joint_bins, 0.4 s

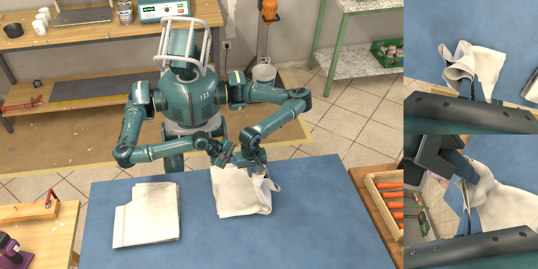R joints 87 12 -84 107 -107 48 -117, 386 179 195, 15 75 -64, 65 -57 -51, 3. L joints 115 43 -102 100 -74 96 56, 453 209 213, -1 8 -100, 1 -100 -8, 4. Torso joints 332. Base. Camera 1260 2 1289, -70 2 -72, 9 99 -6

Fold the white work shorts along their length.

138 119 129 138 109 161 201 0 127 114 125 126 124 132 137 0 128 128 128 128
